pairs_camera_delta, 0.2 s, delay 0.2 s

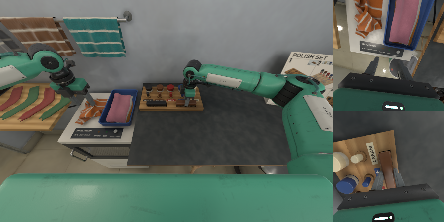R 119 -57 670, 0 62 78, 0 78 -62, 31. L -380 -39 517, 0 61 79, 100 0 0, 58. Base. Head 0 52. Camera 1393, 0 -61 -79

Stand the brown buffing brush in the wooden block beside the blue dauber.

R: position x=+0 y=+3 z=+4 grip=-8 | L: position x=+0 y=+0 z=+0 | base forward=+0 left=+0 turn_left=+0.0
